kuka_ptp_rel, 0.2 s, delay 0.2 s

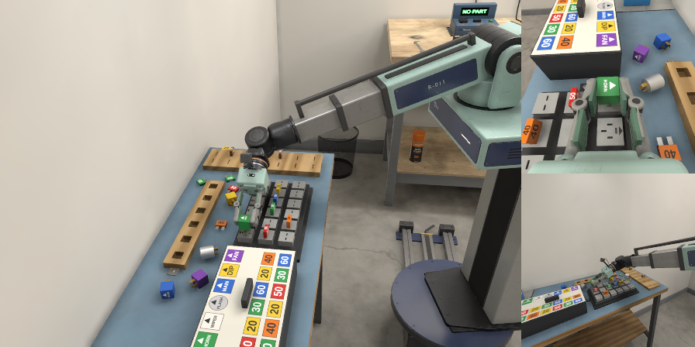R joints -6 73 99 97 69 -66 82, 724 261 907, 21 88 -42, 97 -24 0, 27. Torso joints 701. Base. Camera 674 1113 1588, 0 -84 -54, -100 3 -6

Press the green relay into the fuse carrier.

PTP_REL {A1 -0.03, A2 -0.33, A3 1.0, A4 1.0, A5 0.14, A6 0.14, A7 -0.33}
GRIP(0.0)
